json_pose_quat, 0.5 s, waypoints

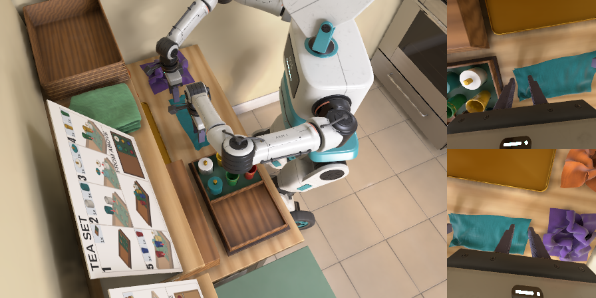R 548 -141 68, 0 -1 -100, 34 -94 1, 38. L 453 56 68, 0 0 -100, 34 -94 0, 36. Base. Camera 435 778 1230, -5 -49 -87, -100 6 3
{"right": {"position": [0.548, -0.141, 0.068], "rotation": [0.003, 0.985, 0.173, -0.001], "gripper": 0.038}, "left": {"position": [0.453, 0.056, 0.068], "rotation": [0.002, 0.985, 0.173, -0.001], "gripper": 0.036}, "base": [0.000, 0.000, 0.000]}

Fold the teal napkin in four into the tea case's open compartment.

{"right": {"position": [0.550, -0.140, 0.047], "rotation": [0.000, 0.985, 0.174, 0.002], "gripper": 0.035}, "left": {"position": [0.458, 0.054, 0.049], "rotation": [0.000, 0.986, 0.166, -0.002]}}
